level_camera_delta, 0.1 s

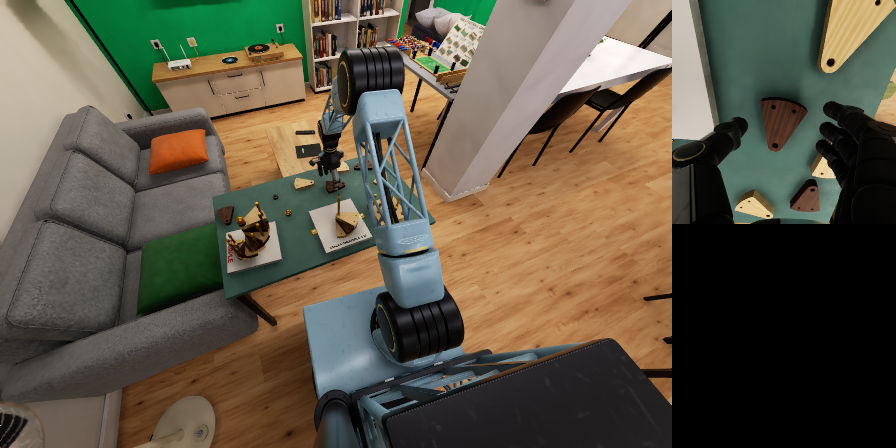R -27 815 826, 0 100 0, -39 0 92, 99, tips 0 -62 176, 30 60 178, 0 60 178, -30 60 178. Base. Camera 1639, 0 83 56, 100 0 0

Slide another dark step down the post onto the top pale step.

R499530499500500500484t500510500i500490500m500490500r500490500 B500500500
